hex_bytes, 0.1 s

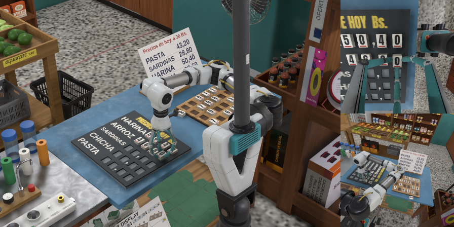R -31 1341 1636, 0 100 0, 21 0 -98, 29, tips 0 -21 199, 18 10 200, -18 10 200. Base. Camera 1383, 0 57 82, 100 -1 0

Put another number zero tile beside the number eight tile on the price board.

8077FC816800800800EC0800800800800800800800800800800800800
